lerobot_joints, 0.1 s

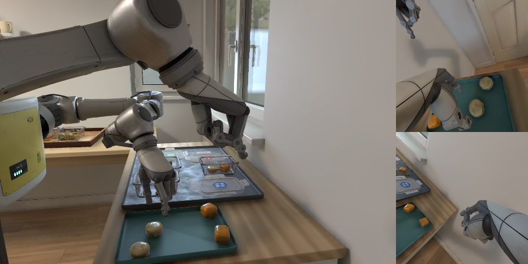R joints 78 84 -50 110 90 -74 30, 644 -358 267, 0 1 -100, 96 30 0, 0, tips 27 85 103, 31 114 134, 5 43 70, -11 40 63. L joints 90 29 -80 117 57 -63 64, 523 -166 81, 0 0 -100, -62 79 0, 39, tips 12 -12 134, 16 -89 136, 7 -47 80, -11 -43 71. Torso joints 564. Base. Camera 578 -747 402, 9 97 -22, 100 -9 0
{"right_j1.pos": 77.7, "right_j2.pos": 84.3, "right_j3.pos": -50.3, "right_j4.pos": 109.5, "right_j5.pos": 90.3, "right_j6.pos": -73.7, "right_j7.pos": 29.9, "right_grip.pos": 0, "right_thumb_x.pos": 27.1, "right_thumb_y.pos": 84.8, "right_thumb_z.pos": 102.5, "right_index_x.pos": 30.7, "right_index_y.pos": 114.1, "right_index_z.pos": 134.2, "right_middle_x.pos": 5.4, "right_middle_y.pos": 43.5, "right_middle_z.pos": 69.9, "right_ring_x.pos": -10.6, "right_ring_y.pos": 40.2, "right_ring_z.pos": 63.4, "left_j1.pos": 90.2, "left_j2.pos": 28.7, "left_j3.pos": -79.5, "left_j4.pos": 117.2, "left_j5.pos": 56.9, "left_j6.pos": -63.3, "left_j7.pos": 64.0, "left_grip.pos": 38, "left_thumb_x.pos": 12.3, "left_thumb_y.pos": -12.4, "left_thumb_z.pos": 134.0, "left_index_x.pos": 16.2, "left_index_y.pos": -89.3, "left_index_z.pos": 135.5, "left_middle_x.pos": 7.0, "left_middle_y.pos": -46.6, "left_middle_z.pos": 79.9, "left_ring_x.pos": -10.8, "left_ring_y.pos": -43.4, "left_ring_z.pos": 71.1, "t1.pos": 563.5, "forward.pos": 0.0, "left.pos": 0.0, "turn_left.pos": 0.0}

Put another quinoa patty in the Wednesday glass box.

{"right_j1.pos": 77.8, "right_j2.pos": 84.2, "right_j3.pos": -50.3, "right_j4.pos": 109.5, "right_j5.pos": 90.2, "right_j6.pos": -73.7, "right_j7.pos": 30.0, "right_grip.pos": 0, "right_thumb_x.pos": 27.2, "right_thumb_y.pos": 85.8, "right_thumb_z.pos": 101.7, "right_index_x.pos": 30.6, "right_index_y.pos": 118.8, "right_index_z.pos": 131.1, "right_middle_x.pos": 5.5, "right_middle_y.pos": 43.2, "right_middle_z.pos": 68.7, "right_ring_x.pos": -10.4, "right_ring_y.pos": 40.4, "right_ring_z.pos": 63.8, "left_j1.pos": 90.3, "left_j2.pos": 27.8, "left_j3.pos": -79.4, "left_j4.pos": 117.1, "left_j5.pos": 56.4, "left_j6.pos": -63.6, "left_j7.pos": 64.8, "left_grip.pos": 38, "left_thumb_x.pos": 12.4, "left_thumb_y.pos": -12.2, "left_thumb_z.pos": 134.0, "left_index_x.pos": 16.2, "left_index_y.pos": -89.5, "left_index_z.pos": 135.5, "left_middle_x.pos": 7.0, "left_middle_y.pos": -46.7, "left_middle_z.pos": 80.0, "left_ring_x.pos": -10.8, "left_ring_y.pos": -43.4, "left_ring_z.pos": 71.2, "t1.pos": 563.6, "forward.pos": 0.0, "left.pos": 0.0, "turn_left.pos": 0.0}
